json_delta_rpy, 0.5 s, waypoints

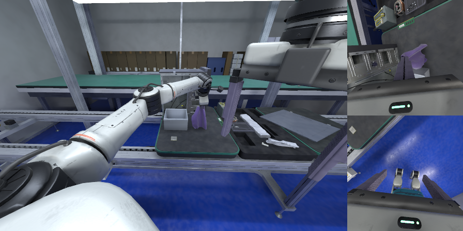R 366 73 348, 0 0 -100, 0 -100 0, 128. L 759 457 184, 55 30 -78, -55 -57 -60, 2. Camera 132 67 502, 60 64 -48, 73 -68 0

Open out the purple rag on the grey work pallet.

{"right": {"position": {"x": 0.0, "y": -0.2, "z": 0.0}}, "left": {"position": {"x": -62.8, "y": -23.5, "z": -30.0}, "rotation": {"roll": -4.2, "pitch": 4.6, "yaw": -0.5}}}
